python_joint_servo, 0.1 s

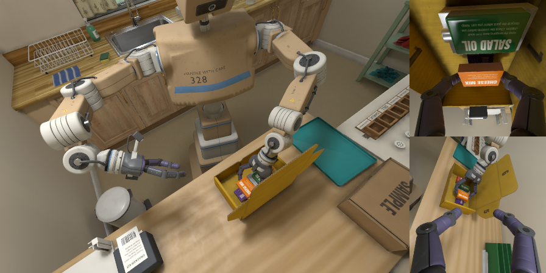R joints 105 40 -90 58 -64 55 90, 526 -199 1144, 11 86 -50, 73 28 63, 56, tips 0 -37 146, 0 36 147. L joints 96 6 -111 62 -45 17 -5, 529 20 906, 17 -44 -88, 94 35 0, 65, tips 0 46 146, 0 -35 147. Torso joints 498. Base. Camera 783 -116 1609, -60 3 -80, 19 97 -12
right.servo_j([1.840, 0.693, -1.563, 1.011, -1.124, 0.955, 1.577])
right.gripper.move(0.056)
right.move_thumb(0.000, -0.037, 0.146)
right.move_index(0.000, 0.036, 0.147)
left.servo_j([1.667, 0.103, -1.933, 1.077, -0.783, 0.304, -0.080])
left.gripper.move(0.065)
left.move_thumb(0.000, 0.046, 0.146)
left.move_index(0.000, -0.035, 0.147)
torso.move(0.498)
base.move(0.000, 0.000, 0.000)

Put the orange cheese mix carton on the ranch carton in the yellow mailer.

left.servo_j([1.636, 0.098, -1.942, 1.060, -0.762, 0.290, -0.094])
left.gripper.move(0.050)
left.move_thumb(0.000, 0.035, 0.145)
left.move_index(0.000, -0.018, 0.144)
